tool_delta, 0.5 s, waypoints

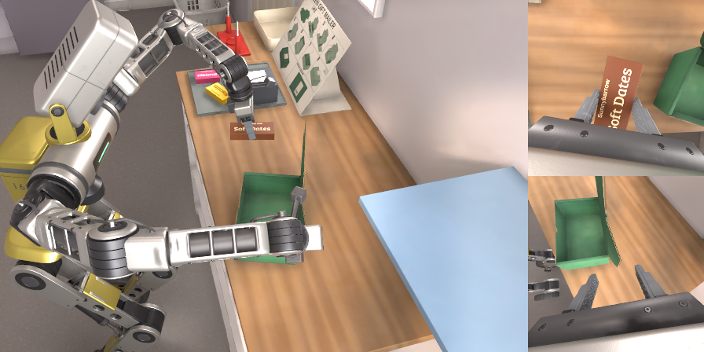R 91 815 634, 22 79 57, 98 -21 -8, 65. L -21 889 1107, 22 97 1, 3 1 -100, 55. Base. Camera 1817, 1 70 71, 100 -2 0

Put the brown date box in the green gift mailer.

R500500500500500500500 L522704507497500509498 B500500500
